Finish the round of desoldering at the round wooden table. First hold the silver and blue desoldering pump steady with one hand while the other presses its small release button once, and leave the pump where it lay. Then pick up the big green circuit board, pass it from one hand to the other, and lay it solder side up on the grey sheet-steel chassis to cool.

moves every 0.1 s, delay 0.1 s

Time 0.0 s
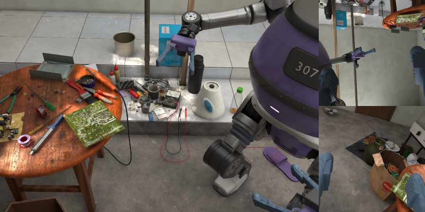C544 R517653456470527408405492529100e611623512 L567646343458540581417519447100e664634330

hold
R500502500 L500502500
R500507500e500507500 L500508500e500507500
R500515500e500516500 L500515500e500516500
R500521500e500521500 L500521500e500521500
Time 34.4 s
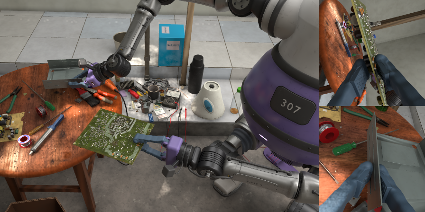C544 R420689477413549510505488599001e506611521 L487669391406501534499400499010e615660348

R538499461500487500500
R538499461499487500500
R538499462499486500500
R538500462500486500500
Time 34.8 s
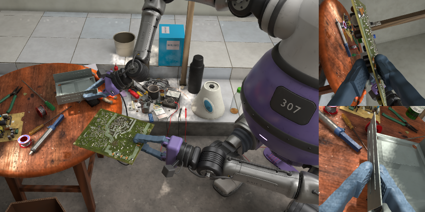C544 R439689458413548489482489598001e507610522 L487669391406501534499400499010e615660348

R538499462500486501500
R538499461500486501500
R537499462500487500500
R533499465500488500500
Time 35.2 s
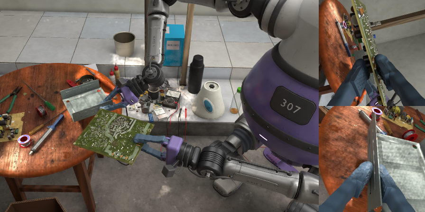C544 R456689441417548471462489592001e507614521 L487669391406501534499400499010e615660348

R528499469499489500500
R525499471499490500500
R523499471500491501500
R522499471500491501500
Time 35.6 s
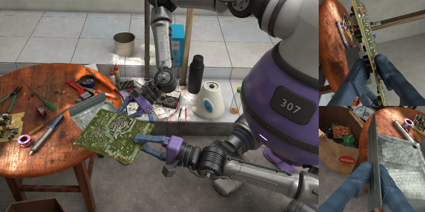C544 R469689427424548457447490584001e507620518 L487669391406501534499400499010e615660348

R522499471500491500500e497513489
R522499471499491500500
R521498471499491501500
R521499471500491501500
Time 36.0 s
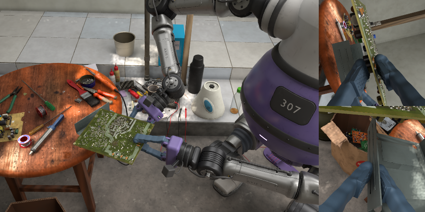C544 R478689414430548447436490576001e506627514 L487669391406501534499400499010e615660348

R521499471500491500500
R518499476500493500500
R513499482500495500500
R507499491500497501500
